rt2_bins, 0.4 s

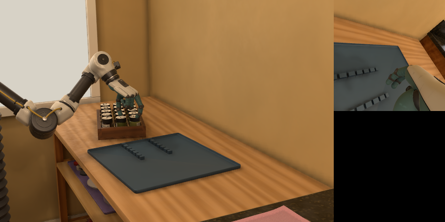R 488 -524 159, 0 0 -100, 41 -91 0, 59, tips 15 10 124, 24 84 126, 6 84 125, -10 40 66, -22 39 59. Base. Camera -638 -1834 637, 69 68 -26, 70 -72 -1

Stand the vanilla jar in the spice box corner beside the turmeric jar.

1 128 128 128 128 128 128 99 128 128 128 128 128 128 128 128 128 128 128 128 128 128 128 128 128 128
